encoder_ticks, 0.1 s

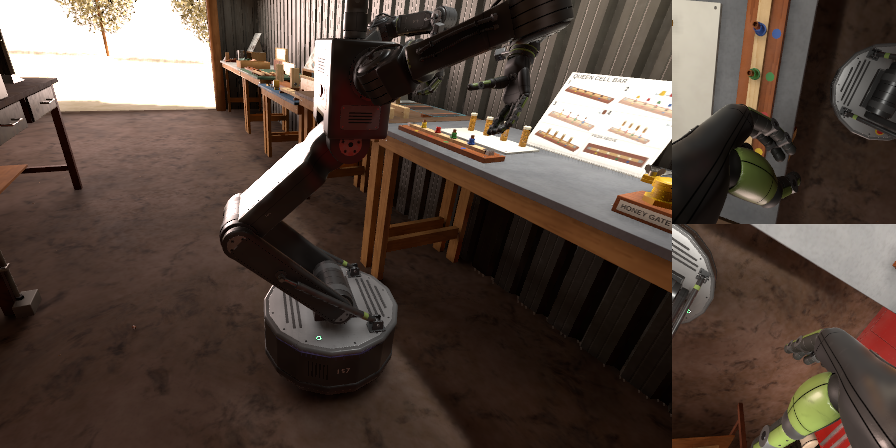R joints 128 48 -114 110 -56 115 -117, 290 -258 1012, -87 -17 -47, 50 -30 -81, 96, tips 15 -12 123, 21 106 124, 4 106 125, -13 107 122, -28 104 102. L joints 122 48 -97 116 -61 100 -142, 310 190 1012, -57 34 -75, -64 38 67, 18, tips 15 -30 124, 24 -63 125, 6 -63 125, -10 -41 66, -21 -39 60. Torso joints 312. Base. Camera -240 -1052 1132, 20 87 -45, 98 -20 5
3504,2590,747,3298,1414,3361,711,96,15,-12,123,21,106,124,4,106,125,-13,107,122,-28,104,102,3437,2590,945,3366,1359,3180,435,18,15,-30,124,24,-63,125,6,-63,125,-10,-41,66,-21,-39,60,312,0,0,2048

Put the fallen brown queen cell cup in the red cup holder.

3508,2593,748,3306,1417,3360,717,96,15,-12,123,21,106,124,4,106,125,-13,107,122,-28,104,102,3441,2592,947,3373,1362,3180,440,19,15,-30,124,24,-64,125,6,-63,125,-10,-41,66,-21,-39,60,312,-14,-3,2048
